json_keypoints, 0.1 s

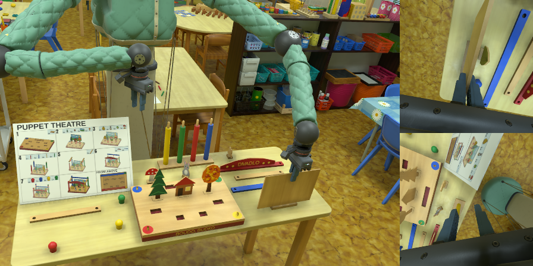R 543 -108 319, 1 0 -100, -84 -54 0, 32. L 914 426 155, 0 0 -100, -100 2 0, 5. Camera 1790 -391 1006, -77 35 -53, 35 93 11
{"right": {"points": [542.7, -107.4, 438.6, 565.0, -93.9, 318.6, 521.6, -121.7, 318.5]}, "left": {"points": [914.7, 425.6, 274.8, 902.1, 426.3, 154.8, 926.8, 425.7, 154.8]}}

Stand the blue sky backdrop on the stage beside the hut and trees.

{"right": {"points": [542.9, -107.4, 438.4, 565.2, -93.9, 318.5, 521.8, -121.7, 318.4]}, "left": {"points": [914.5, 425.2, 284.4, 904.3, 425.8, 164.5, 924.4, 425.4, 164.4]}}
